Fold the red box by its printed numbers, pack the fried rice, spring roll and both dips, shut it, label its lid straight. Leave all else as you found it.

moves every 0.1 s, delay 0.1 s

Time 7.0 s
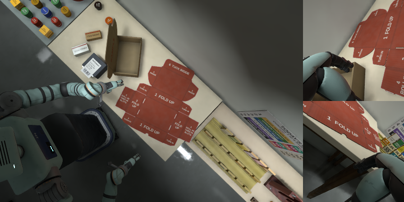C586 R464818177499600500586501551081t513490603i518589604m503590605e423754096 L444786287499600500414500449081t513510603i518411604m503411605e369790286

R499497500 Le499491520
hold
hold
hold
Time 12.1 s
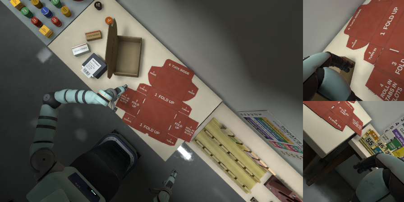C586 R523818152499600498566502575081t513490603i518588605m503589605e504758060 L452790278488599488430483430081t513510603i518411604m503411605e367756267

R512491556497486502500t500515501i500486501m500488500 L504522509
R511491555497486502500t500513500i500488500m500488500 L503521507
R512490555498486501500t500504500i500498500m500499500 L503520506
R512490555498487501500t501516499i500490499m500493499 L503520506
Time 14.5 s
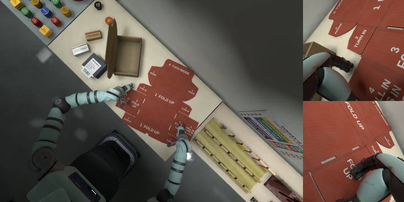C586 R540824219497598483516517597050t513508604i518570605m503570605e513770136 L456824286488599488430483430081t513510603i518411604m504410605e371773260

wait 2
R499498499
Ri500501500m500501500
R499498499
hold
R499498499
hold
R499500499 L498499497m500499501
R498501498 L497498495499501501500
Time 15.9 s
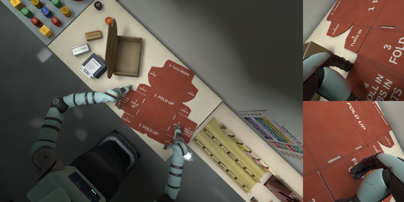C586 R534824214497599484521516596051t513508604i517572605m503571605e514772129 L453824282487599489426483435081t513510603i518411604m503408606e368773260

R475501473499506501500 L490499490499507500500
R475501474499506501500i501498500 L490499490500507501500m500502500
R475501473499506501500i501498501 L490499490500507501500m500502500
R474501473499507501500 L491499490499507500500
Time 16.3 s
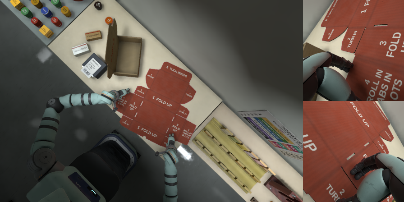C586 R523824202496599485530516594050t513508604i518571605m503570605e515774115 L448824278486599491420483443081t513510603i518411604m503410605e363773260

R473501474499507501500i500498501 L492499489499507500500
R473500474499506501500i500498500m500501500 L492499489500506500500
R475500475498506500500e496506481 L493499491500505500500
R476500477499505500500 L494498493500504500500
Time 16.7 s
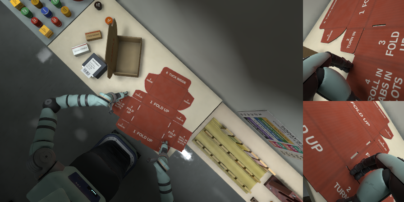C586 R511824190494599485540516590050t513508604i518571606m503570605e514777102 L445824274485599492414483452081t513510603i518411604m503411605e357772260

R481500482499504501500m500501501 L495499494499503501500
R487498487499503501500 L497497495i500501500m501500500
R493488493 L499487498500501500500m500499500
R498478497 L500479500
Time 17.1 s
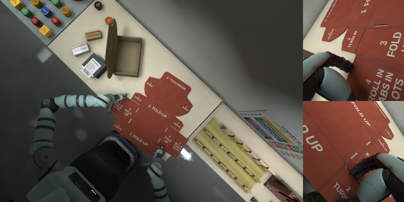C586 R505822185493599485544517588050t513508604i518570606m503571606e513777098 L443822272485598492413483454081t513510603i518412604m504411605e356771261

R499482499i500500499 L499484499i500499500
Ri500501500 L499493499
Rm500500499
hold
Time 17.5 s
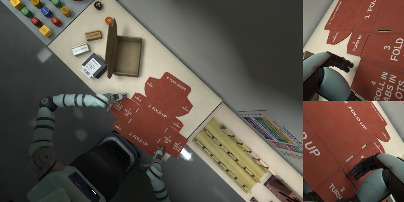C586 R505818185493598484544517588050t513508604i518570606m503571605e515775098 L443818272485598492413483455081t513510603i518411604m503410605e355769262

hold
hold
R520498511500498500500 L501500500500498500500
R541498524500495500500 L502500500500495500500
R548498529500493500500 L503501501500494500500
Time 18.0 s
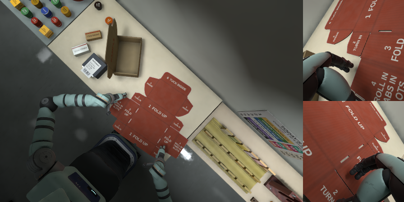C586 R514818190493598484540518590050t513508604i518570606m503571605e516773102 L444818272485598491414483451081t513510603i518411604m503410605e356769262

R549498529500493500500 L503501501500495500500
R549498528501494499500 L502500501500495500500
R546498528501494499500 L502500500500495500500
R540501528501495499500 L503500500500495500500
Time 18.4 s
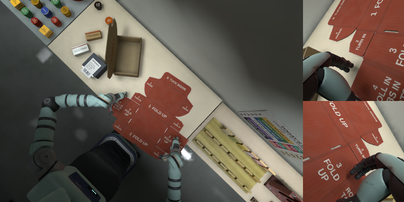C586 R535818202494598483531518593050t513508604i518570606m503571605e518770116 L445819273485598490418482445081t513510603i518411604m503410605e358770261

R532505527501497499500 L503501500500495500500
R517510517 L501505500
R505512505 L500510500501499500500
R500510500 L499510499
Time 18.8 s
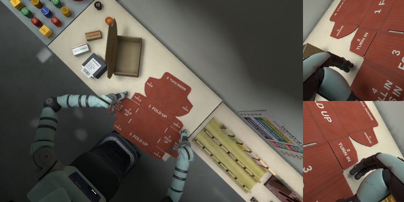C586 R544822210494598483529518594050t513508604i518570606m503571605e516770126 L446821273486598489421482441081t513510603i518411604m503410605e359771261

R499507499 L499507498
R499504499
L499501499
hold
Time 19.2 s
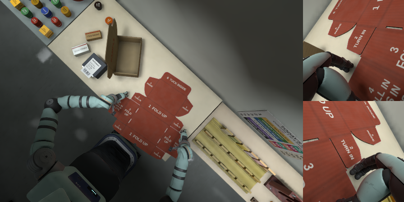C586 R544825210495599483529517594050t513508604i518570606m503571605e515771127 L446824273486599490421483441081t513510603i518411604m503410605e359773260

hold
R497498495 L497500495
R493497490 L494499492m501500501
R489497483500503500500 L496498493499504500500
R484497478500506500500 L499498496499509500500m501503501
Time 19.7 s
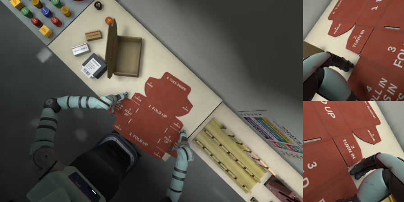C586 R542824207495599484530517594050t513508604i518571606m503571605e516772121 L445824272486599490421483441081t513510603i518411604m503408605e358773260

R482498475500507500500 L501499498499510501500
R482499474500508501500 L501499499500510501500m501502500
R483499476500507501500 L499499497500507500500
R485498479500506500500 L496499496
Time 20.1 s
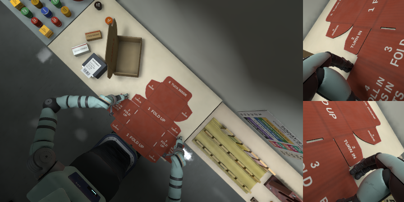C586 R535824197494599485540517590050t513508604i518571606m503571605e516773108 L446824271485599492413483453081t513510603i518411604m504411605e357772260

R488498483499504500500 L494499495
R491497489 L495497495
R495488496 L498488498
R500479500 L501479501m499499500
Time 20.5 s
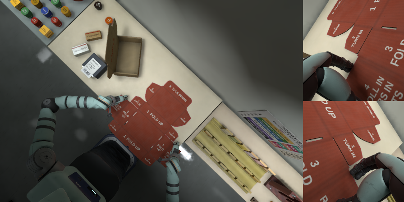C586 R530823191493599484544517588050t513508604i518571606m503571605e517772103 L444823269485599492413483454081t513510603i518411604m504411605e356771261

R501484501 L501483501
hold
R500498500
hold
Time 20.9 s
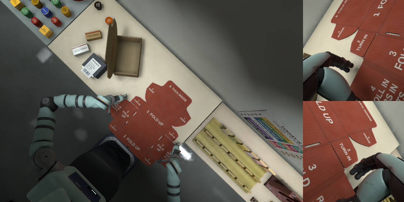C586 R530818191493598484544517588050t513508604i518571606m503571605e518770104 L444818270485598492413483454081t513510603i518411604m503410605e356769262

Re497506502
Re489521504
R499498500e480535507
Re474540512
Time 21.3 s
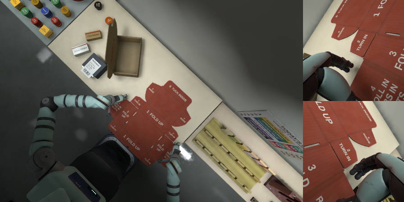C586 R530818192493598484544517588050t513508604i518571606m503571605e513779105 L444818270485598492413483454081t513510603i518411604m503410605e356769262

Re470539516
R500499499e467537520
Re465533525
Re463529529
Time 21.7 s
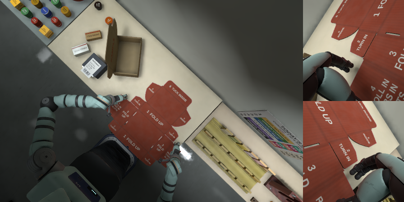C586 R531818192492598484544517588050t513508604i518571606m503571605e503791110 L444818270485598492413483454081t513510603i518411604m503410605e356769262

Re462524533
R502498507505494497500e474514524 L505499487501502499500
R507496520513485495500e492503510 L514500468501504497500
R510494526518480493500 L519500455502505496500
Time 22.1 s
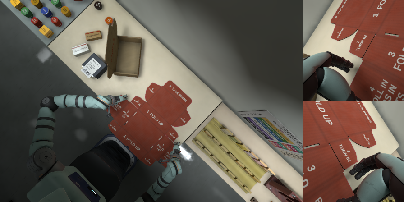C586 R531818194495599490538511592050t513508604i518571606m503571605e489801122 L446818266486599493412484456081t513510603i518411604m503410605e358771261

R512494527520479492500 L521501452502506495500
R512494526521479492500 L521500452502506495500
R511494526521479493500 L519500453502505496500
R511495526520479493500 L519501453501505495500
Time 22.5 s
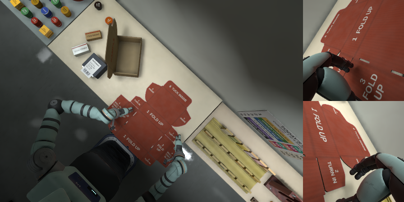C586 R536817205504599515511485598050t513508604i518571606m503571605e491800122 L454819248491600496408491462081t513510603i518411604m503410605e364777258

R512496525520479493500 L520501453501506495500
R512496523521479493500 L518504458502506496500
R513497522521479492500 L514508465501504496500
R510502520517482493500 L508512477500503497500
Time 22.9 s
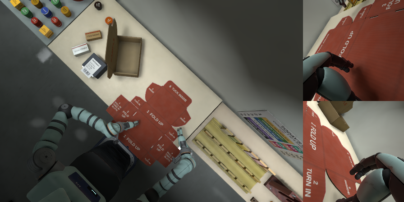C586 R543815219503587549473454584050t513508604i518570606m503571605e497792132 L464821226498600500404498471081t513510603i518411604m503410605e376787250

R505509518512487495500 L503515490
R500510512507493497500 L499512498503500497500
R498504505 L497504498508500493500
R499500500500500499500 L496503498510500491500
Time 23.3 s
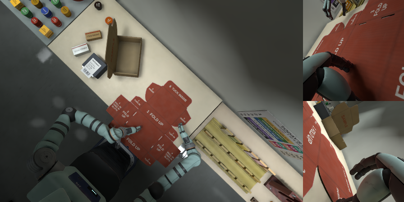C586 R545819226498578563457443570050t513508604i518570606m503571605e501783141 L466826222504600504404505472081t513511603i518411604m504410605e374791247

L497502498511500490500
R496498506 L497502498508500492500
R491498518
R489498526
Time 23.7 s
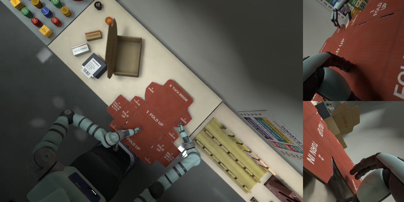C586 R544819228499578563457443570050t513508604i518570606m503571605e501782144 L465826222516597516406520474081t512510603i518411604m503410605e370794244

R488499527 Lm501501500
R490496518503498499500 L500503502497500503500
R495491504508495498500 L501505503493500508500t501500500
R498489495510494497500 L501506503489500511500t501500500
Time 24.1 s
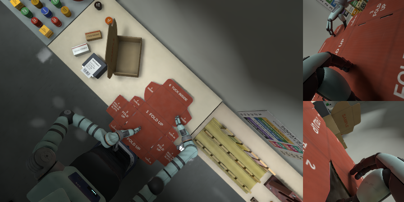C586 R540818238498576565455441567052t512507604i518570606m503571605e502773151 L465826222513598513405516473081t513511603i518411604m503410604e372793245

R498488492511494497500e508487501 L501508503488500512500
R497491493508495498500t500502500 L500509502491500510500m502502502
L499509501
Rt499504500 L498509500497500503500m502502503
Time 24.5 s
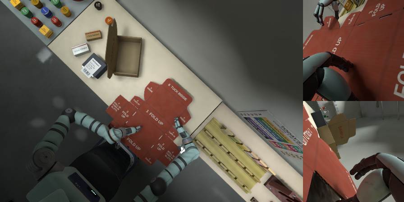C586 R539814236495566575448434555053t513506604i518570606m503571605e504770151 L466826222501600501404501472081t513511603i518411604m503409603e375790247

R500498500t500504500
Lt500499500m502503503
Rt500504500 Lm502503503
Rt500505500 Lm502503504
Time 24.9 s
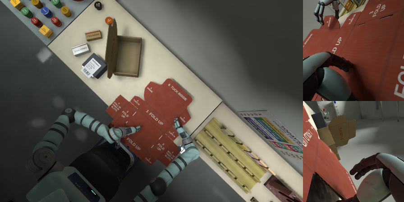C586 R539814236495566575448435555052t513506604i518570606m503571605e504770151 L466826222502600500404502472081t513511603i518411604m503409604e375790247

hold
hold
L499510500m503504503
L499510500498501505500
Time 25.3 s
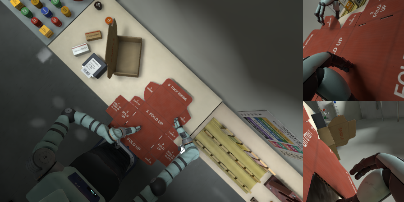C586 R539814235495566575448435555051t513508604i518570606m503571605e504770151 L466826222503600501404503472081t513511603i518411604m503409605e375790247

R500498500 Lt501498500
Rt500504501
L499510500
Lt500497501
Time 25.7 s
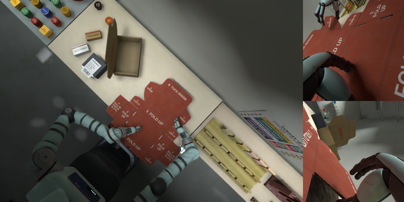C586 R539814235495566575448435555051t513508605i518570606m503571605e504770151 L466826222503600501404503472081t514509603i518411604m503410605e375790247

Lt500496501m503504502
Rt500504500
Lt500495501m503505502
Rt500504499
Lt499497500
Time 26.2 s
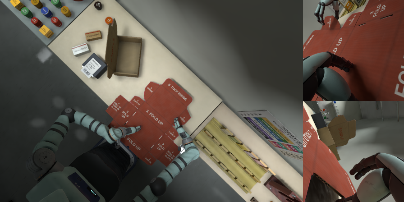C586 R539814235495566575448435555050t513508605i518570606m503571605e504770151 L466826222503600501404503472081t514508603i518411604m503410605e375790247

R499496499501499500500
R495483496506494498500
R489470491510489495500t500502500
R483465483512487493500
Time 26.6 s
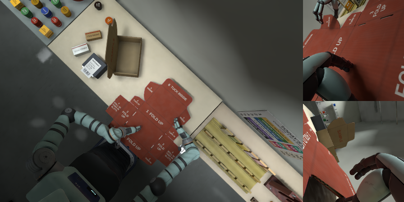C586 R537809235491562578443433547050t513509604i518570606m503571605e501776149 L466826223503600501404503472081t514508603i518411604m504410605e375790247

R478467476512488492500
R475471471511489491500t499504500
R473477469510490491500e485530475
R470483467510492490500e489528464
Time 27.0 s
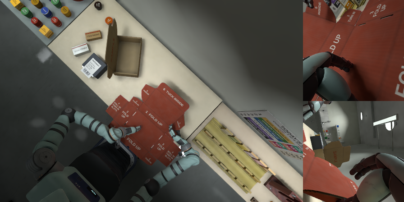C586 R527796224485550585428436526052t513507604i518570606m503571605e493791140 L466826223503600501404503472081t513507603i518411604m504410605e375790247

R468490466509493490500t500505500e488527461
R466498465509494489500
R466505466509495488500 Lt499498501m502505503
R468512467509497487500t502506500e476520464
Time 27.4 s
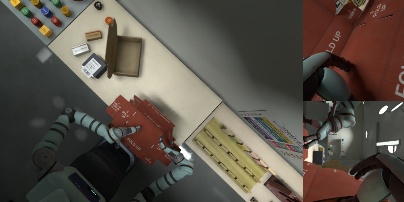C586 R513793209486542590416447512051t511507604i518570606m503571605e484803124 L466826222503600501404503472081t513507603i518411604m504410605e375790247

R472516471509498488500e477516466
R484510483505498493500t503506500e485509482
R498501498501499499500 Lt499498500
R514490516496500507500 Lm503506502
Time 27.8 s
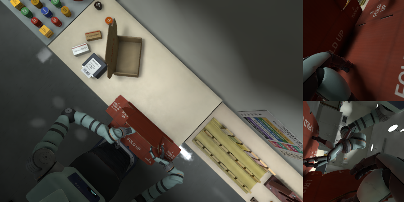C586 R504797199490535593409459505051t512508604i518570606m503571605e478808115 L466826222503600501404503472081t513507603i518411604m503410606e375790247

R526483529492500512500
R531486534491501514500t502504500e529478534 Lt500498500
R533491534491503514500e524476535
R535497532492505512500e524474531
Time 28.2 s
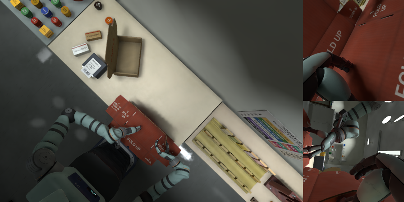C586 R514793210484542589417445511048t512510604i518570606m503571605e490799128 L466826222503600501404503472081t513507603i518411604m503410605e375790247

R537501524493505510500t502502500e524473524
R534501501495503506500e521481508
R528499483t501501500e516489494
R516498485t501500500
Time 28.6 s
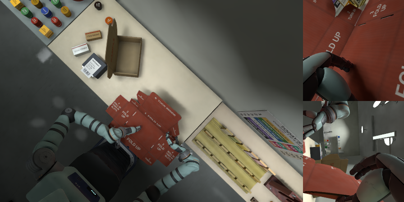C586 R527793216482547587425437518047t514511604i518570606m503571605e497791133 L466826223503600501404503472081t513507603i518411604m504410605e375790247

R506499495t499497500 Lt500498501m502506502
R501499500500501500500
hold
hold
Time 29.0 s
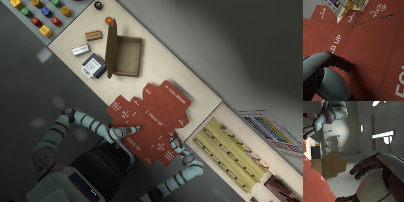C586 R531793212483547587425437520049t514509604i518570606m503571605e499790131 L466826223502600501404502472081t513507603i518411604m504410605e375790247

hold
hold
R501500501
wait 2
R500500500 Lm502505503
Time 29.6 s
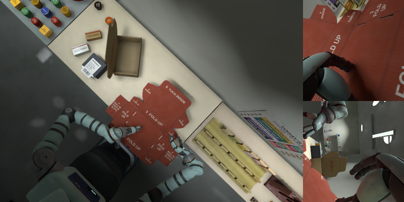C586 R532793213483547587425437520050t513509604i518570606m503571605e500790131 L466826222502600501404502472081t513506603i518411604m504410605e375790247

hold
hold
Lt501499500
hold
Lm501506502
hold
hold
hold
hold
hold
hold
hold
Lm502505503
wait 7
Lm502505502
Lt502499500
hold
hold
hold
hold
R483503491490508506500 L498504499498500504500t501496502i500501500
R464507482480517512500 L498498499t500497502i500505501m500506500
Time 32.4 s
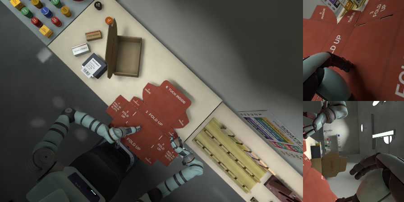C586 R532793213483547587425437520050t513509604i518570606m503571605e499790131 L466826222502600501404503472081t513507603i518411604m504410605e375790247

R457506477479520514500 L500492500499501503500t499499501i500505501
R456506476479520514500e461527462 L501488503500504501500m499505500
R456508477479520514500e464520466 L504490508500509501500m500502500
R457509477479520514500e468514470 L507495511500514501500
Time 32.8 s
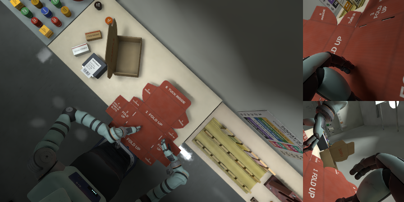C586 R513798202496573568453438563050t513509604i518570606m503571605e479808110 L466823223501600500403501476076t513505604i518416605m503416605e377787250

R457512476481519514500e466512472 L509498513500516500500
R454515476484517513500 L510499513499516500500
R449519476491513510500e456507465 L510499512499516500500
R446521477499510506500e450501456 L509498512500516500500
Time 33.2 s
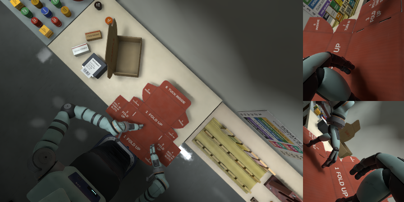C586 R493805192496588548485452586050t513509604i518570606m503571605e461812096 L471822229500600500400500500076t513505604i518416605m504416605e379780255

R444522478504507503500e446494451 L509498512500515500500
R446524480507504502500e448487452 L509499511500515500500
R460532488506503501500e462486463 L509501510500514499500
R477538497504504500500e477490480 L507504509500512499500
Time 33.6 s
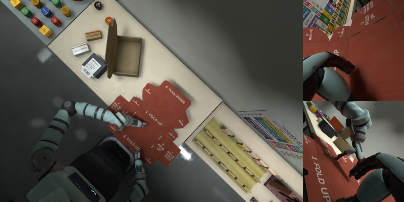C586 R470816183498584554496446584050t513509604i518570606m503571605e438808077 L475822234500600500403500523076t513505604i518416605m504417605e382775257

R491534507e496498496 L504508506500507500500
R500523514500501501500e511504507 L501510502
R504511519e513507515 L500510500
R504500519e513508517 L499510499
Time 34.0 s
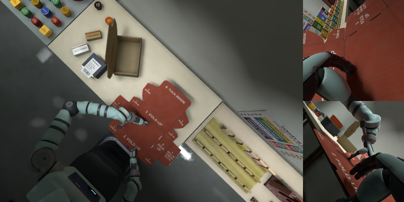C586 R467829187500583556499444583050t513509604i518570606m503571605e440808079 L477825236500600499405500532076t513505604i518416605m504417605e384776256

R502487512497500500500e511506514 L498510499m499499501
R502475506493500500500e511505513 Lm499498501
R505466509490499500500t499501500e523507521
R509463514488499499500e538508531
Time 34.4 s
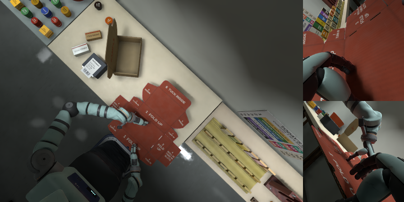C586 R468824192499586552499448586053t514506604i518570606m503571605e443810083 L477826236502600500405501532076t512505604i518416605m503418604e384776256

R516466520488500499500t498505500e543507542
R522472525490500500500 Lm501497502
R525482530491498500500t497506500 Lt501499501
R526492532492497499500t497507500 Lm501496502
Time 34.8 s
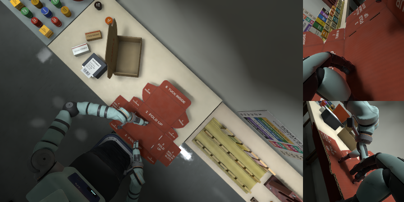C586 R474811199499593537498463593054t514504604i518570606m503571605e460813100 L477826236501600500405501532076t512505604i518416605m503418604e384776256

R525503530493497499500t497508500
R522510526494497499500t496509500e519492528
R513507516t496510500
R503501503
